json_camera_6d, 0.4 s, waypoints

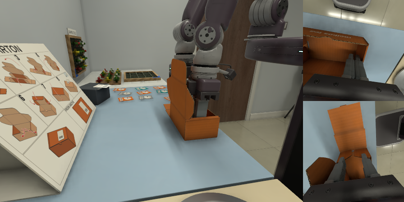R 115 -11 582, 3 97 26, 99 -6 13, 45. L 133 55 459, -4 96 28, 14 29 -95, 5. Base. Camera 258, -2 -94 -34
{"right": {"position": [0.115, -0.011, 0.582], "rotation": [-0.142, -0.251, 0.958, 0.990, -0.062, 0.130], "gripper": 0.045}, "left": {"position": [0.133, 0.055, 0.459], "rotation": [0.989, -0.004, 0.149, 0.144, 0.287, -0.947], "gripper": 0.005}, "base": [0.000, 0.000, 0.000]}

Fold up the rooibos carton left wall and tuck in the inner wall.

{"right": {"position": [0.116, -0.005, 0.586], "rotation": [-0.141, -0.257, 0.956, 0.990, -0.065, 0.128], "gripper": 0.044}, "left": {"position": [0.133, 0.057, 0.458], "rotation": [0.989, -0.006, 0.148, 0.144, 0.280, -0.949], "gripper": 0.008}, "base": [0.000, 0.000, 0.000]}
